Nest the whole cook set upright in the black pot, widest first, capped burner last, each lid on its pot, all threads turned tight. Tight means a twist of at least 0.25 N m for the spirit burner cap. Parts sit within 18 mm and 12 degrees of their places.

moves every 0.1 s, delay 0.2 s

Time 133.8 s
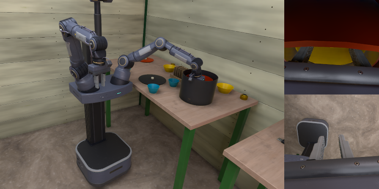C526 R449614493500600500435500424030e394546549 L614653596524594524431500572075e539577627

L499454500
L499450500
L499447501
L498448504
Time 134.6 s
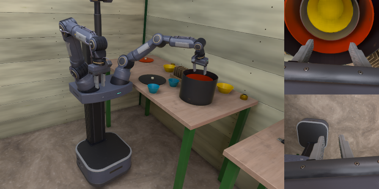C526 R449614493500600500435500424030e394546549 L614618599524594524429500570075e534570627

L484499567500484500500
L484505567500484500500
L484507565500484500500
L484508565500484500500
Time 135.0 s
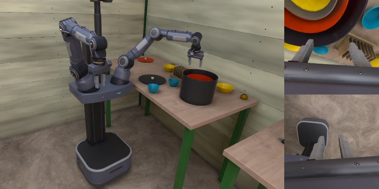C526 R448614493500600500435500424030e394546549 L608614623519594529416500554075e528561640

L484510565500485500500
L484511566500485500500
L484512565500484500500
L483512565500484500500
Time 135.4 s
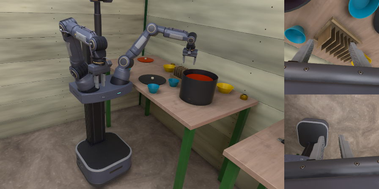C526 R449614493500600500435500424030e394546549 L603618651512594532406500534075e521555652

L483513564500484501500
L484513564500485501500
L484514564500485500500
L484515564500484499500
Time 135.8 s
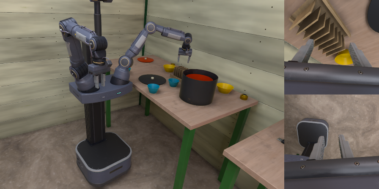C526 R449614493500600500435500424030e394546549 L596624678503594534401500511075e517553659

L484516563501484500500
L484517562501485500500
L484519563500485500500
L484519562500485500500
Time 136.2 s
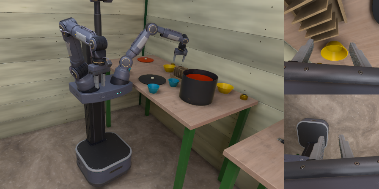C526 R449614493500600500435500424030e394546549 L590631704496594534401500489075e519555664

L484521562500485500500
L484523561501485500500
L485526558501486499500
L487527549500488499500
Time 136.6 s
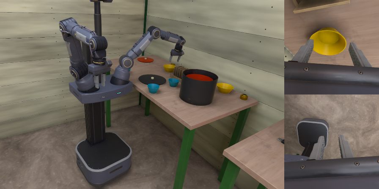C526 R449614493500600500435500424030e394546549 L585640731488594532406499467075e525563671

L490523535500492500500
L494516521501495500500
L497508509
hold
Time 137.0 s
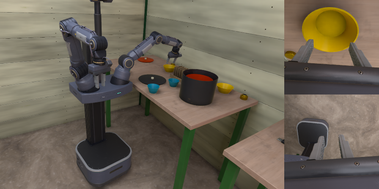C526 R449614493500600500435500424030e394546549 L580651749483594530412499453075e531575682

hold
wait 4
L499498499
hold
hold
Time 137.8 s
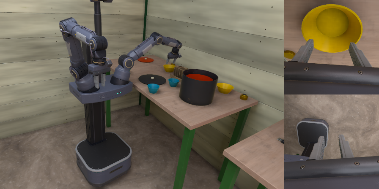C526 R449614493500600500435500424030e394546549 L580652750483594530412500452075e532577683

hold
L498503501
L498508501
L498515500
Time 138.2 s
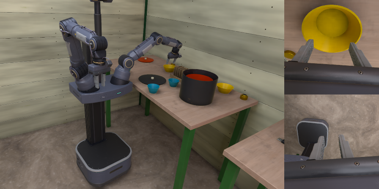C526 R449614493500600500435500424030e394546549 L580652750484594530412500452075e532577683

L499519500
L499520500
L498518500
L498511500
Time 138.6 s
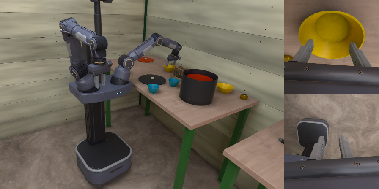C526 R449614493500600500435500424030e394546549 L580659750483594530412500452075e533579683

L499506500
L499502500
hold
L498499500
